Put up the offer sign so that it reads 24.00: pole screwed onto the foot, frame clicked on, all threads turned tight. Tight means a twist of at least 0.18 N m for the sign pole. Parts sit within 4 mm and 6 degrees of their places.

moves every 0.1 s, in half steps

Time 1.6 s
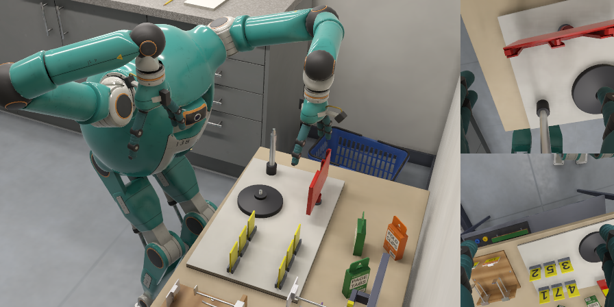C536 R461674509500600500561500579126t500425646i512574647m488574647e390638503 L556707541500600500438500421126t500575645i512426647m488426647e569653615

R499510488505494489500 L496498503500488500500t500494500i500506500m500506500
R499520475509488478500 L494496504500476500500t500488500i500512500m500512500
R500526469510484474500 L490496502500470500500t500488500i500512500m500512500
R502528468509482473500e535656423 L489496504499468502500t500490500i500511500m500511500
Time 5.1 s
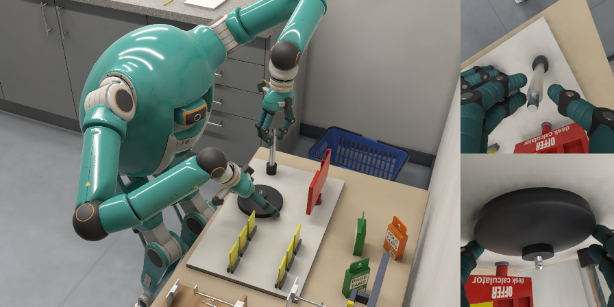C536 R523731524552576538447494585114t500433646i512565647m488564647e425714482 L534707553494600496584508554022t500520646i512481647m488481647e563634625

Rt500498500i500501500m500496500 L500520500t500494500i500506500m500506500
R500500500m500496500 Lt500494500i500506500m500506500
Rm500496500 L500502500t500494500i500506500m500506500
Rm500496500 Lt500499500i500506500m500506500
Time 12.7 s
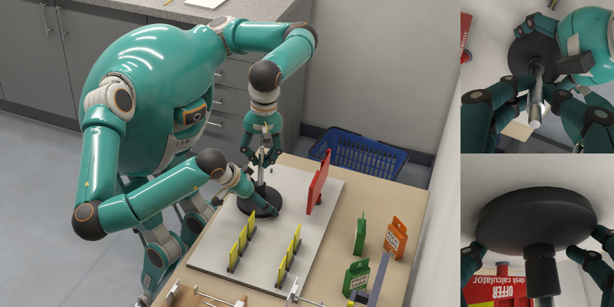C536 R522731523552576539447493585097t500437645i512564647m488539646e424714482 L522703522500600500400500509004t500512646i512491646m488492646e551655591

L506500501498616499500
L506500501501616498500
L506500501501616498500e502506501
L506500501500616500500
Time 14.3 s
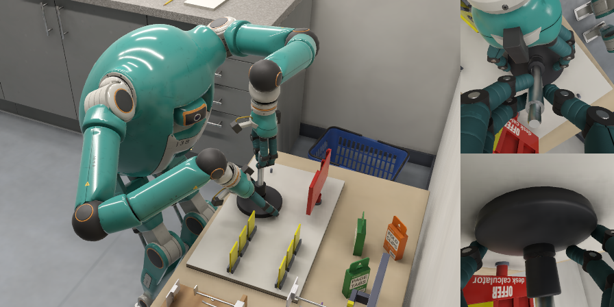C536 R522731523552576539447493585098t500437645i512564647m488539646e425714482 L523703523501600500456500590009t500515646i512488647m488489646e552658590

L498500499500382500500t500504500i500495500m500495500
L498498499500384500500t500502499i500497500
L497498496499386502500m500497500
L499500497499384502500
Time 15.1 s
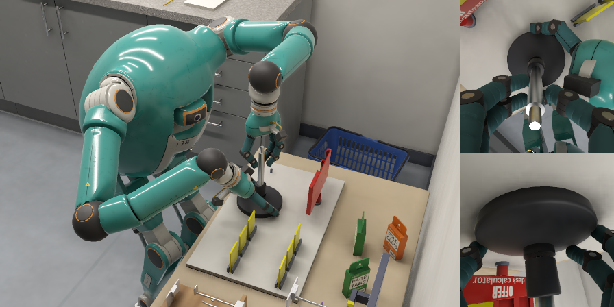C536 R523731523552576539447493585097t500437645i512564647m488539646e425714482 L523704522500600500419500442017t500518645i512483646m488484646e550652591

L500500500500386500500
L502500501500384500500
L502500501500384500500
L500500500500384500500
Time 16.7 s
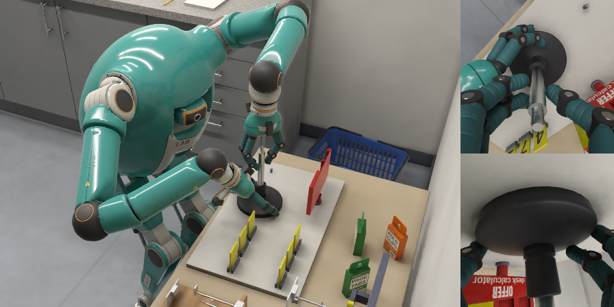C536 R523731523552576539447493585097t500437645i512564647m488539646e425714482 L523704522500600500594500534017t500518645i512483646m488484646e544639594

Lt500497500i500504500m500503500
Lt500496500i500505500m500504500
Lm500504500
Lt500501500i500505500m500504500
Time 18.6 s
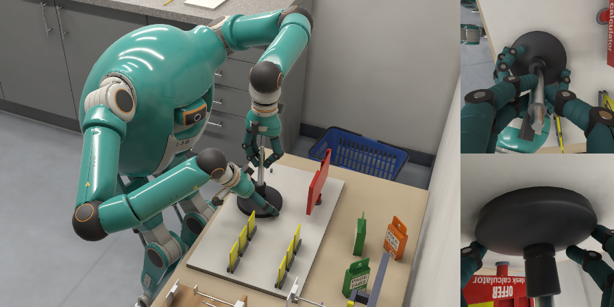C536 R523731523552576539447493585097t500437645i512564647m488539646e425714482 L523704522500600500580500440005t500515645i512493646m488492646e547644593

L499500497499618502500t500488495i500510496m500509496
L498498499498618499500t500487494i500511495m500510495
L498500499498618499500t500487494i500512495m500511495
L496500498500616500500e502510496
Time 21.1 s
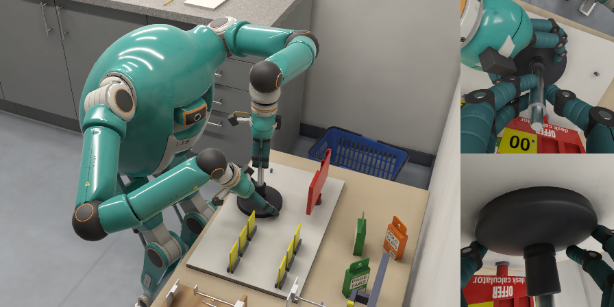C536 R523731523552576539447493585097t500437646i512564647m488539646e425714482 L523704522500600500514500599006t500515645i512492647m488492646e552660590

L500500500500448500500t500502500i500498500m500498500
L500500500500408500500t500503500i500497500m500497500
L500500500500388500500t500503500i500496500m500497500
L499500502500384500500
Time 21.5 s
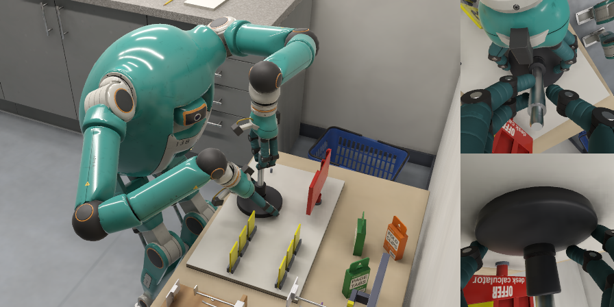C536 R523731523552576539447493585097t500437646i512564647m488539646e425714482 L523704522500600500449500586013t500518645i512489646m488488646e552659590

L500498500500386500500t500499500
L500498500500386500500t500497500i500495500m500497500
L500500500500384500500t500498500m500497500e495480502
L500500500500384500500i500496500m500497500
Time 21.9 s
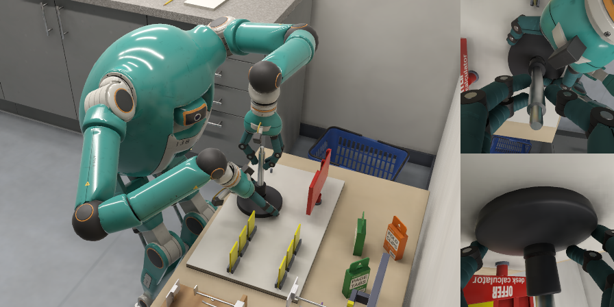C536 R523731523552576539447493585097t500437646i512564647m488539646e425714482 L523704522501600500402501518014t500516645i512485646m488485646e551656591

L500500500499384502500t500501500
L500502500499384502500
L500500500500386500500m500499500
L500498500500384500500
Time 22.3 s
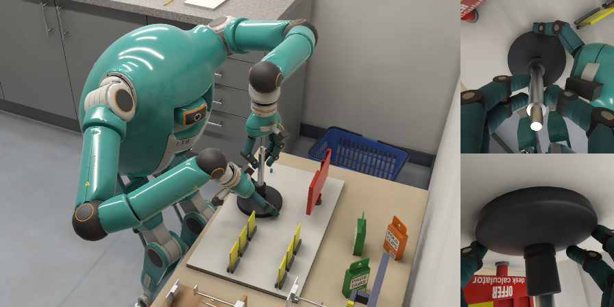C536 R523731523552576539447493585097t500437646i512564647m488539646e424714482 L523704522500600500422500437017t500517645i512484646m488484646e551653591

L501498498500384500500
L501500498502384501500
L500500500500386500500
L500500500500386500500e493478505
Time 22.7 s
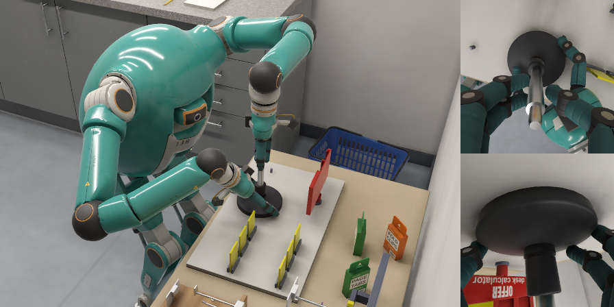C536 R523731523552576539447493585097t500437646i512564647m488539646e424714482 L523704522501600500497500400017t500517645i512484646m488484646e550650592

L500500500500384500500
L502500501500384500500
L502500501500384500500
L500500500500384500500
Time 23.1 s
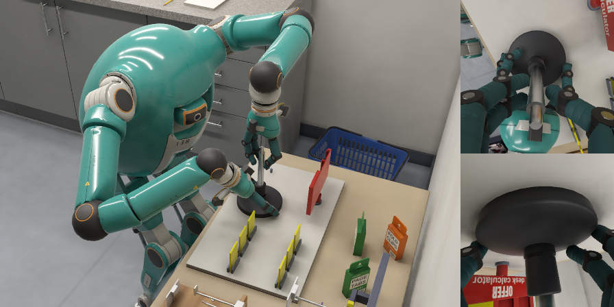C536 R523731523552576539447493585097t500437646i512564647m488539646e424714482 L523704522501600500574499433017t500517645i512484646m488484646e548645593

L499500502500384500500
L499500502500384500500
L499500502499386502500e488476506
L500500500499394502500
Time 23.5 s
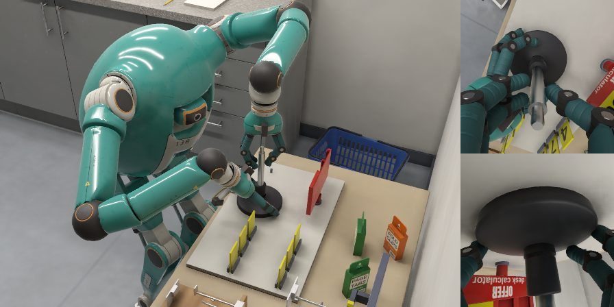C536 R523731523552576539447493585097t500437646i512564647m488539646e424714482 L523704522500600500599500511017t500517645i512484646m488484646e546641594

L502500501500432500500
L500500500500474500500
hold
hold
Lt500497500i500504500m500504500
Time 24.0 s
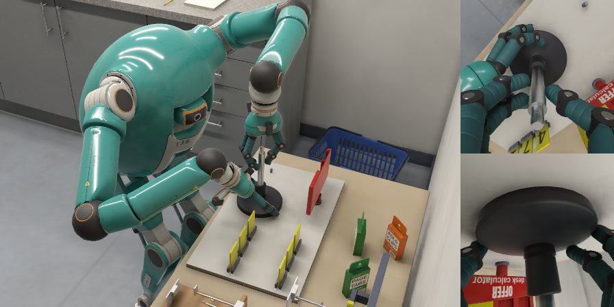C536 R523731523552576539447493585097t500437646i512564647m488539646e424714482 L523704522500600499595500531017t500517645i512484646m488484646e545639594

Lt500496500i500505500m500505500
hold
Lt500501500i500505500m500505500
Lt500502500i500505500m500505500
Li500505500m500505500
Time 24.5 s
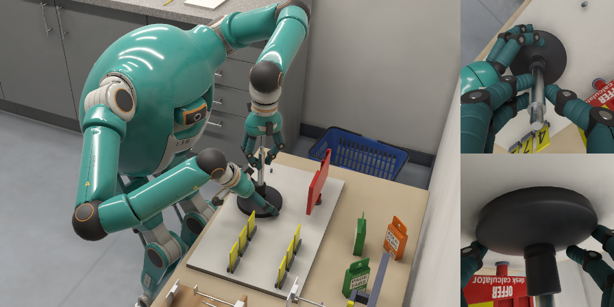C536 R523731523552576539447493585097t500437646i512564647m488539646e424714482 L523704522500600499595500531010t500517645i512490647m488490647e545639594

Li500501500m500505500
Lt500497499i500502499m500502499
L502500501t500491497i500507497m500506497
Lt500485494i500511495m500510495
L502500501500508500500t500485493i500512494m500512494
L500500500500548500500t500490496i500509496m500508496
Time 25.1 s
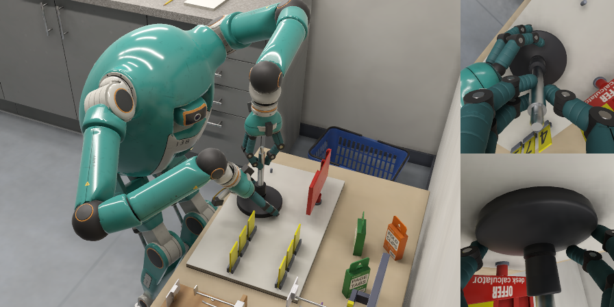C536 R523731523552576539447493585097t500437646i512564647m488539646e424714482 L523704522500600499596500529005t500514645i512492646m488493646e545639594

L500498500500592500500
L500498500500612500500m500507497
L500498500500616500500t500490496
L500498500498616499500
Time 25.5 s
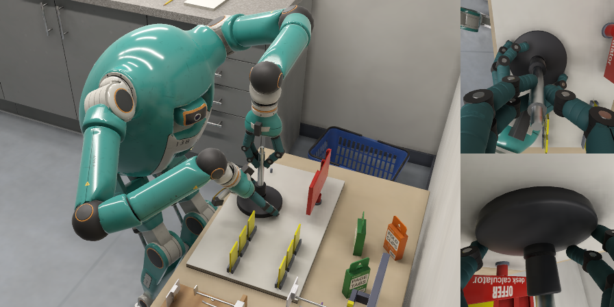C536 R523731523552576539447493585097t500437646i512564647m488539646e424714482 L523704522500600500584500446005t500515645i512492646m488493646e547644593

L500500500498618499500
L500498500500618500500e504514495
L500498500500618500500
L498500499498616499500
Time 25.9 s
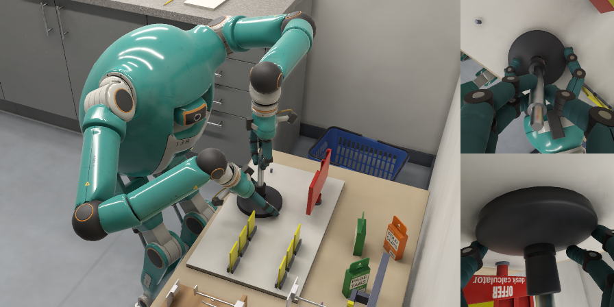C536 R523731523552576539447493585097t500437646i512564647m488539646e424714482 L523704522500600500513500401005t500514645i512492646m488493646e549648592

L498498499498616499500
L498498499500616500500
L498500499500616500500t500489496m500508497
L498498499498618499500t500488495i500510496m500509496
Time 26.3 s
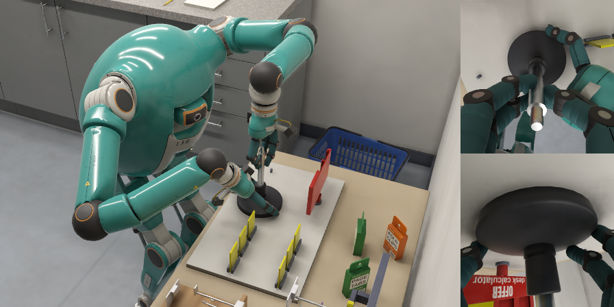C536 R523731523552576539447493585097t500437646i512564647m488539646e424714482 L523704522500600500442500419005t500514645i512492646m488493646e550652591

L500498500500618500500t500487494i500512495m500511495e503510499
L499500502500616500500t500486494
L499500502500616500500i500513495m500512495
L500498500500616500500
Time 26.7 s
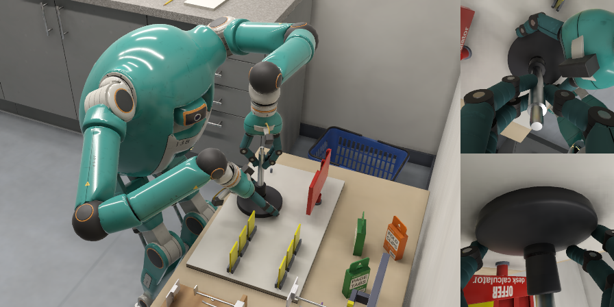C536 R523731523552576539447493585097t500437646i512564647m488539646e425714482 L523704522500600500400500503004t500514645i512492647m488493646e551655591

L500500500500616500500
L499500502500618500500
L499500502500618500500
L499500502500616500500
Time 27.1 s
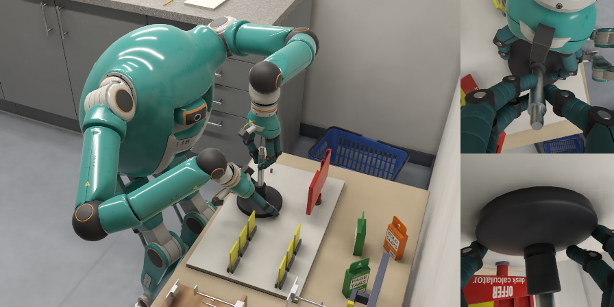C536 R523731523552576539447493585097t500437646i512564647m488539646e425714482 L523704522500600500430500571004t500514645i512492647m488493646e552658590

L499500502500616500500e503506499
L500500500500616500500
L502500501500610500500
L502500501500570500500
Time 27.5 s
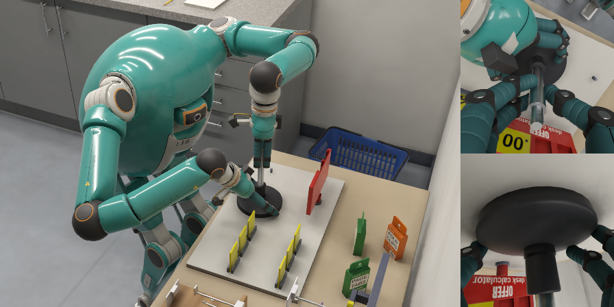C536 R523731523552576539447493585097t500437646i512564647m488539646e424714482 L523704522500600499513501599004t500514645i512492647m488493646e552660590

hold
L499500502500504500500
hold
hold
L500500500500496500500t500489495i500510495m500508496
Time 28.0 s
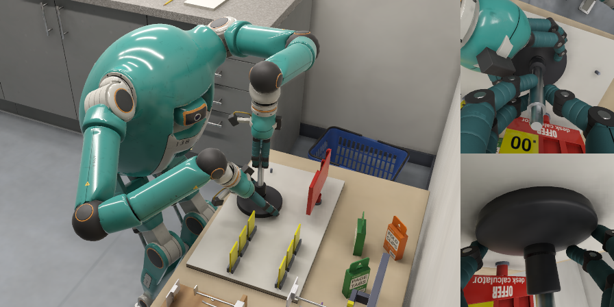C536 R523731523552576539447493585097t500437646i512564647m488539646e424714482 L523704522500600499518501598004t500514645i512492647m488493646e552660590

L500500500500486500500t500496499i500503499m500503499
L499498502500448500500t500501500i500499500m500499500
L499500502502408501500t500502500i500498500m500498500
L500500500502388501500t500503500i500497500m500498500
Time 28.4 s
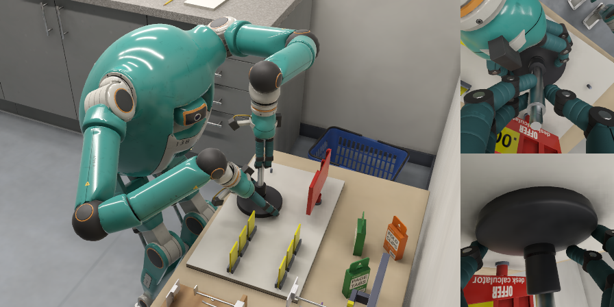C536 R523731523552576539447493585097t500437646i512564647m488539646e424714482 L523704522500600500480500598008t500516645i512491647m488490647e552659590

L500500500500384500500t500504500i500495500m500498499
L500500500500384500500t500503500e496484503
L500500500500386500500t500499500i500497500
L500500500500386500500t500497500i500499500
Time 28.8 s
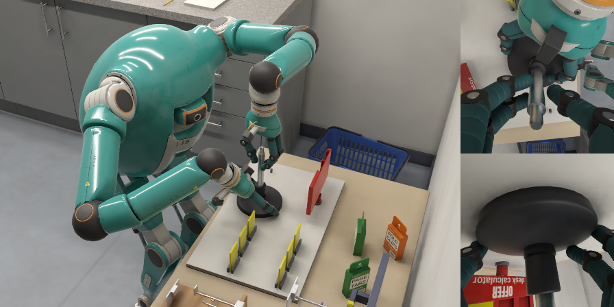C536 R523731523552576539447493585097t500437646i512564647m488539646e425714482 L523704522500600500413500549014t500519645i512487647m488488646e552657591

L498500499500386500500t500498500i500496500m500496500
L498500499500384500500i500497500
L500500500500386500500t500501500m500496500
L500500500500386500500
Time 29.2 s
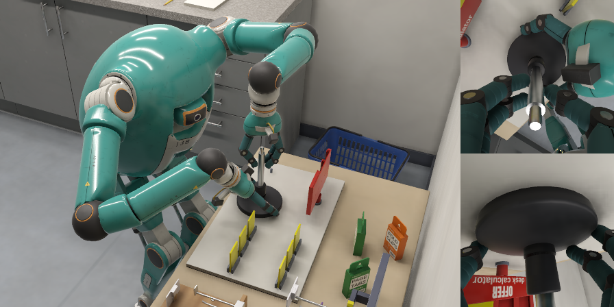C536 R523731523552576539447493585097t500437646i512564647m488539646e425714482 L523704522500600500406500467015t500517645i512484647m488485646e551654591

L501498498500384500500
L501500498500384500500e495480506
L502500501500386500500
L502500501500386500500
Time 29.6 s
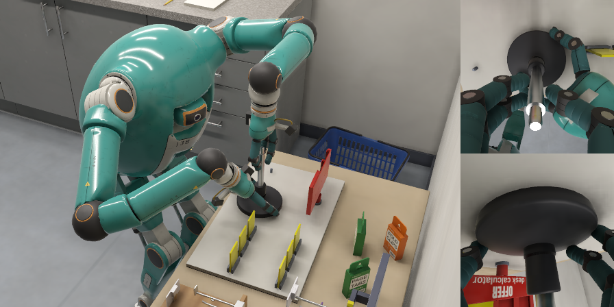C536 R523731523552576539447493585097t500437646i512564647m488539646e425714482 L523704522500600500463500407017t500517645i512484647m488484646e550651592

L500500500500386500500
L500500500500386500500
L500498500500384500500
L502500501500384500500
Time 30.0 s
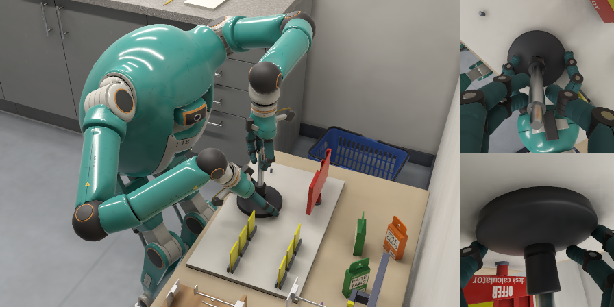C536 R523731523552576539447493585097t500437646i512564647m488539646e425714482 L523704522501600500536500407017t500517645i512484647m488484646e549647592

L502500501500384500500
L499500502499386502500e490474506
L499500502500386500500
L500500500500386500500
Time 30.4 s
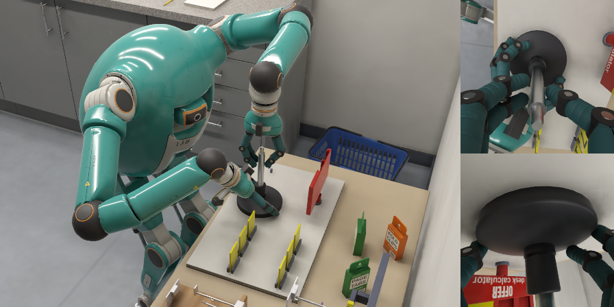C536 R523731523552576539447493585097t500437646i512564647m488539646e425714482 L523704522501600500597499476017t500517645i512484647m488484646e547642594

L500500500500394500500
L499500502500432500500
L499500502
hold
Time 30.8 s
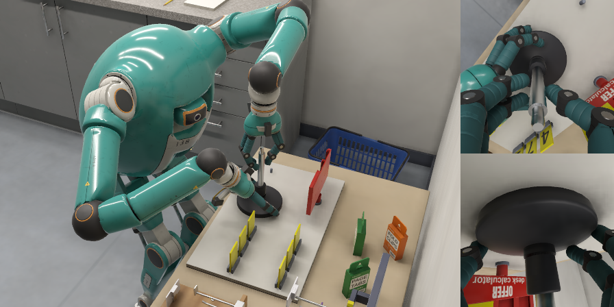C536 R523731523552576539447493585097t500437646i512564647m488539646e425714482 L523704522501600500596499527017t500517645i512484647m488484646e545640594

hold
L500500500t500496500i500505499m500503500
Li500506499m500504500
Lt500496500i500505500
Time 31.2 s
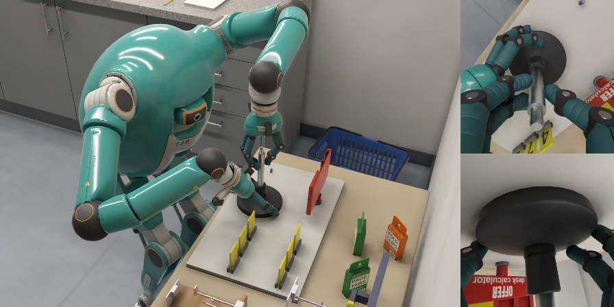C536 R523731523552576539447493585097t500437646i512564647m488539646e425714482 L523704522501600500596499527011t500515646i512488646m488486646e545640594

Lt500501500i500504500m500504500
Li500504500m500504500
Li500505500m500504500
Li500505500m500504500
L500500500500498500500i500499500m500505500
Lt500496499i500502499m500502499
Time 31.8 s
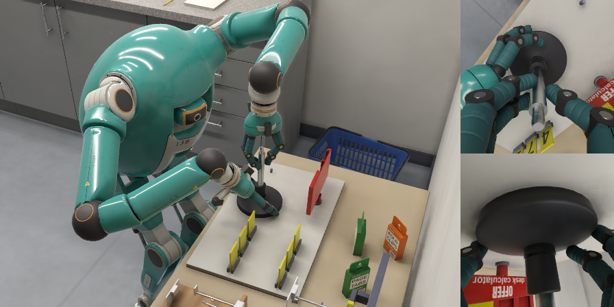C536 R523731523552576539447493585097t500437646i512564647m488539646e424714482 L523704522501600500596500527009t500517646i512492647m488491647e545640594

Lt500490496i500507497m500505497
Lt500488495i500509496m500507496
hold
L500500500500508500500i500508496m500508497
L500500500500548500500i500508497
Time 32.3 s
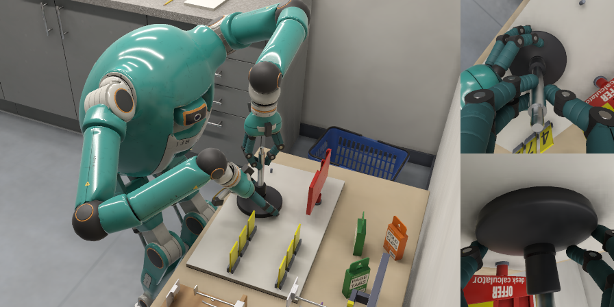C536 R523731523552576539447493585097t500437646i512564647m488539646e425714482 L523704522501600500597499525005t500515645i512493646m488492646e545640594

L501498498500592500500
L501498498500612500500m500507497
L501500498500614500500
L501500498500616500500t500488495i500509496m500508496
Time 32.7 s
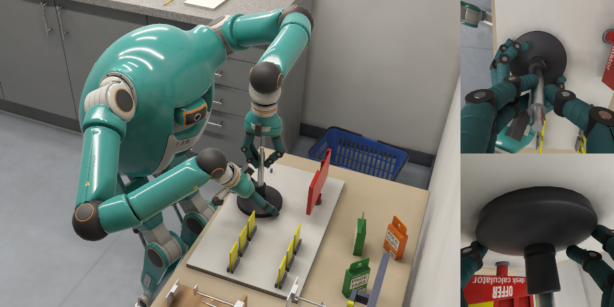C536 R523731523552576539447493585097t500437646i512564647m488539646e425714482 L523704522500600500588500453005t500515645i512493646m488492646e548644593

L498500499500616500500t500487495i500510496m500510496
L498500499500616500500t500486494i500511495m500511495
L498498499498616499500t500488495i500510496m500509496e505512498
L498498499498616499500t500487494i500511495m500510495
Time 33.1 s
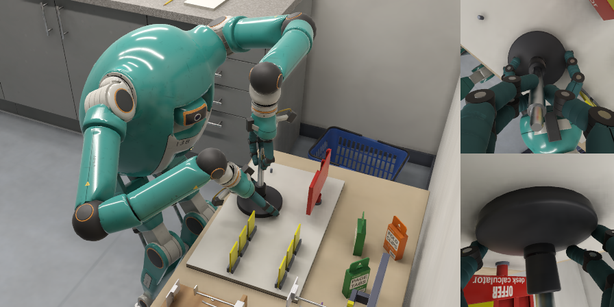C536 R523731523552576539447493585097t500437646i512564647m488539646e425714482 L523704522500600500521500402005t500514645i512493646m488492646e549649592

L498498499500616500500t500486494m500511495
L498500499500616500500t500488495i500510495m500509496
L497500501500616500500t500487495i500511495m500510496
L497498501500616500500t500486494m500511495
